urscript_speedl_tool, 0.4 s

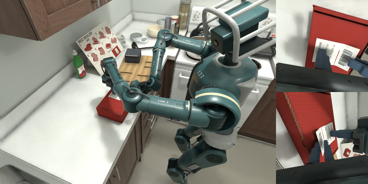R -87 692 715, -73 62 30, -57 -79 24, 12. L -167 701 748, 0 100 -1, 92 0 -38, 0. Base. Camera 788, -2 69 73, 100 3 0

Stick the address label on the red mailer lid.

speedl(in_tool([-0.008, 0.002, -0.103, 0.00, 0.00, 0.00]), a=5) # right
rq_move(139) # right
speedl(in_tool([0.000, 0.000, -0.005, 0.00, 0.00, 0.00]), a=5) # left
rq_move(255) # left
set_base([0.000, 0.000, 0.000])
